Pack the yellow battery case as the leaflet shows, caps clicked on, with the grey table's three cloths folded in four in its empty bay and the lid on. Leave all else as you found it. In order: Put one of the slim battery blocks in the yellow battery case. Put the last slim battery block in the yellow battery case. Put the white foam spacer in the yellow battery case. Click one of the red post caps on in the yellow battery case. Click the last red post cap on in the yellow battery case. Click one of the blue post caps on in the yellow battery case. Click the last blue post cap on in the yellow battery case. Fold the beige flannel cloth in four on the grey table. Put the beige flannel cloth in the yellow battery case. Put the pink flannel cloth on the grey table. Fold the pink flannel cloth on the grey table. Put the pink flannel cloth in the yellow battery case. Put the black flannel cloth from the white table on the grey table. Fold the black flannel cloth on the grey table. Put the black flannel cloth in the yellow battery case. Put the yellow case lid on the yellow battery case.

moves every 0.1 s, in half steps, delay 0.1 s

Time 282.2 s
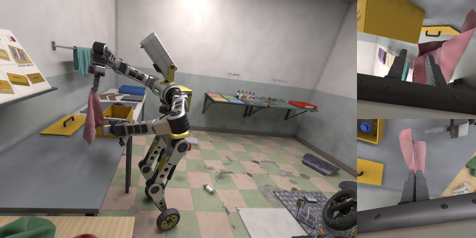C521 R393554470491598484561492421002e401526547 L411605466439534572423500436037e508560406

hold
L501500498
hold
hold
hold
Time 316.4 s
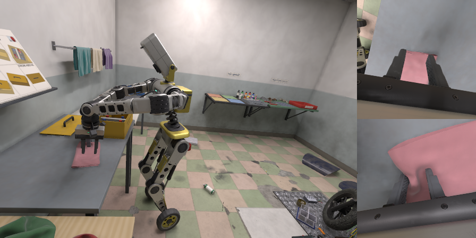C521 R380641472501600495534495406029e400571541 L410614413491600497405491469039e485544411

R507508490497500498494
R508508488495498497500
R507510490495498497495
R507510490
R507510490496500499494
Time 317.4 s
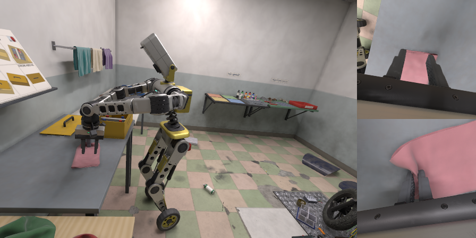C521 R381641468503600492535492407004e401571540 L411614413491600497406491469039e486544411

hold
hold
hold
R502510501500500500490
hold
hold
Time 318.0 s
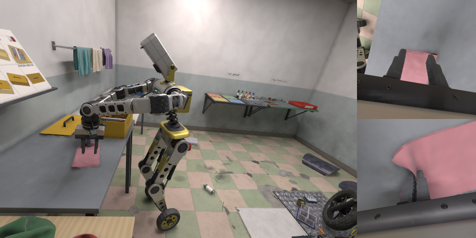C521 R382641468503600491535491407003e401571540 L410614413491600497405491469039e485544411

R502508501
R501506498
R501500498
R501494498502500501500
R501486498501502503500
R502478497
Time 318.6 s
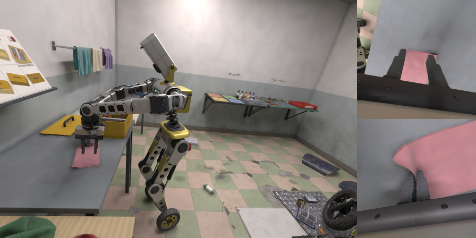C521 R382640467502600492534492406003e402571539 L410614413492600497405491469039e485544411

R502474497499500502500
R502470494499500502500
R503466492499500504500
R504462493
R503456495499502504500
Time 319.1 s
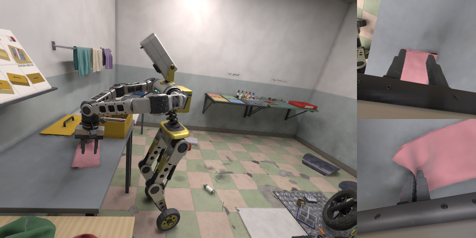C521 R382633466500600491534492406003e400567540 L410614413491600497405491469039e485544411

R503454492
R503448492498500503500
R504444493498502503500
R505440496498502503500
R505436496498502503500
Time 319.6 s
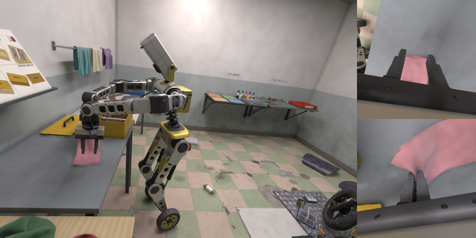C521 R383618464496599489532491406003e399559541 L410614413491600497405491469039e485544411

R504432498498502503500
R506428499497502501500
R507426500497502501500
R506426502496502502500
R506428506496502502500
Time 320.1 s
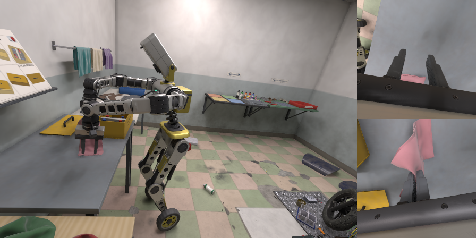C521 R385598464493599487531489405003e398549542 L410614413491600497405491469039e485544411

R505430513499504502500
R504430519500504500500
R504432527500504500500
R503432531500504500500
R504434534500504500500
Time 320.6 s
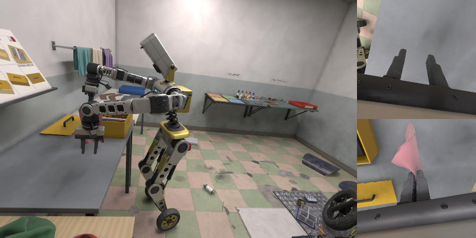C521 R386578469491599485528488405003e397539547 L410614413491600497405491469039e485544411

R504434534500504500500
R504434534500504500500
R504438537501504498500
R505442539501506498500
R509452544501506498500
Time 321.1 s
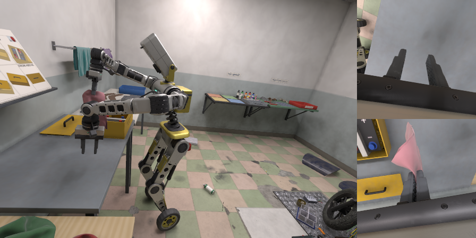C521 R387560479491599486524488404003e396530554 L410614413491600497405491469039e485544411

R511462551503504499500e497470544
R516474559504504498500e498466554
R519484566505506496500e497476558
R521494569505506496500e494490559
R522498571505506496500e496488563
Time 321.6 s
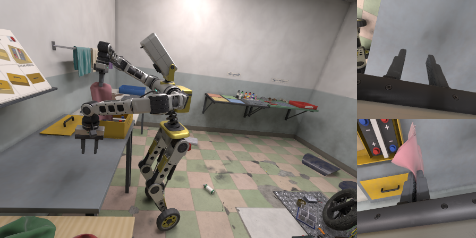C521 R392552495492599488519490402003e395522568 L410614413492600497405491469039e485544411

R523498573507506497500e503482564
R522498575507506497500e504488563
R516500573505504496500e502500562
R511502573505504496500e507496565
R507502575506504494500e513492567
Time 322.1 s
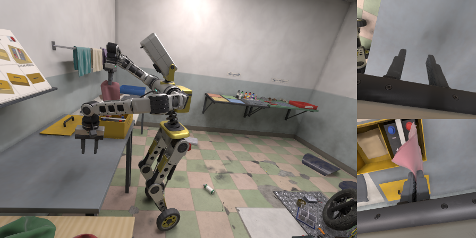C521 R397552515494600493514494401003e395520586 L410614413492600497405491469039e485544411

R503500574506504494500e511502565
R498502575505502496500e509512562
R496504574505502496500e511516563
R498506575505504496500e520508564
R497508573505502496500e524508564
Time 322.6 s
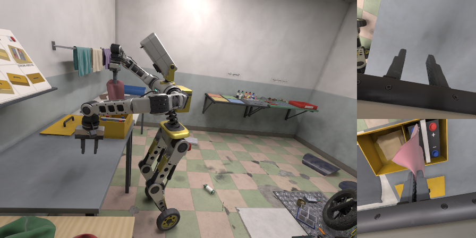C521 R398553536498600497511498401003e399522604 L410614413491600497405491469039e485544411

R496512567504502498500
R495516562504502498500
R494522556
R495526550
R497526544
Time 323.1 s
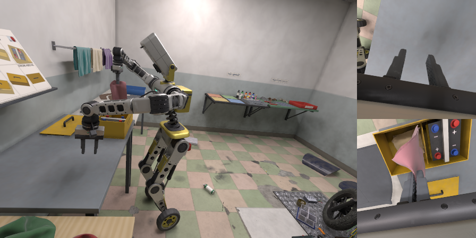C521 R396558554500600500509500400003e404527620 L410614413491600497405491469039e485544411

R495526540
R495526535
R498524532
R498522528
R498520525
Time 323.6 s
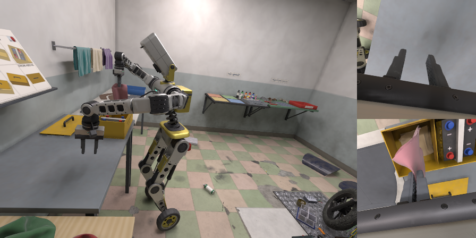C521 R396565564500600500509500400003e409535629 L410614413491600497405491469039e485544411

R497516522
R498514518
R500512514
R499508512
R499504509
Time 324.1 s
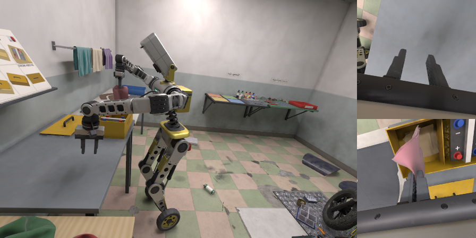C521 R395569569500600500509500400003e412540634 L410614413491600497405491469039e485544411

R499502504
R499502502
hold
hold
hold
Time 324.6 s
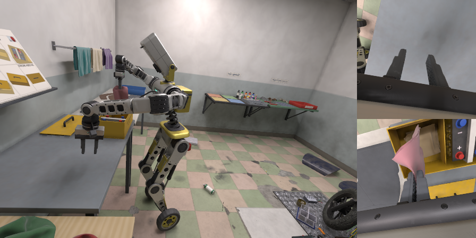C521 R395569570500600500509500400003e413541635 L410614413491600497405491469039e485544411

hold
hold
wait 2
R501502503
R500506507
R498508511
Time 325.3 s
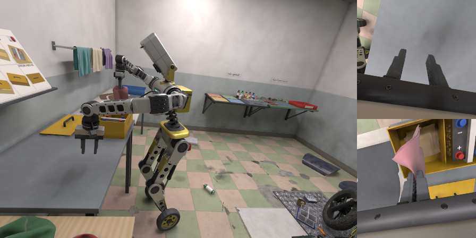C521 R395569570500600500509500400003e413541635 L410614413491600497405491469039e485544411

R496510514
R495512518
R495514521
R493516524
R494518527
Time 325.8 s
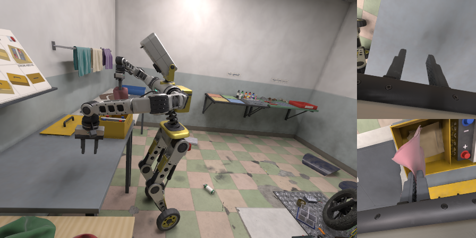C521 R394573575500600500509500400003e416544638 L410614413491600497405491469039e485544411

R494520527
R493520529
R493520529
R493520529
R494520527
